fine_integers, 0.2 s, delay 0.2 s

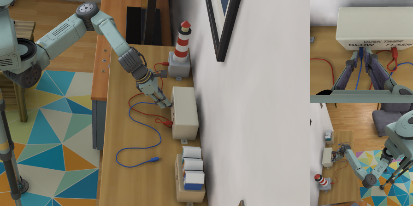R 740 -229 54, 56 -18 -81, -31 -95 0, 17. Base. Camera 208 -1338 1287, 28 64 -71, 94 -32 9
73987,-22874,5367,28607,-4543,9398,1697,0,0,0

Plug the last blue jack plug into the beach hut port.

73809,-22861,5560,28610,-4540,9397,2688,-4,2,0
